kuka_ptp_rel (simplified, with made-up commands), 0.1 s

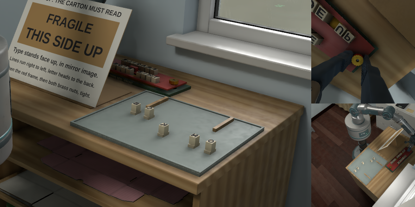R joints -33 74 55 0 51 -7, 636 387 38, -1 0 -100, -64 77 0, 28. Torso joints 349. Base. Camera -241 -1151 576, 56 74 -37, 81 -58 6

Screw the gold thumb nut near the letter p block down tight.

PTP_REL {A1 0.09, A2 0.42, A3 -0.94, A4 0.11, A5 0.42, A6 11.18}
GRIP(18.7)
